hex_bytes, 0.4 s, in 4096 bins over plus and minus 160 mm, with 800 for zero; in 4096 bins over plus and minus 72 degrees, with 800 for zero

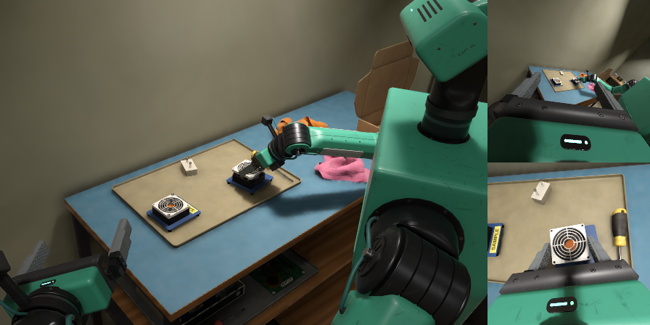R 63 784 1215, -55 73 40, 59 0 80, 74. L -194 438 479, -4 7 100, 94 -33 6, 110. Base. Camera 853, 3 53 84, 100 -5 0

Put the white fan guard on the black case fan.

7B782484D7F57FE80A617800800800800800800000800800800
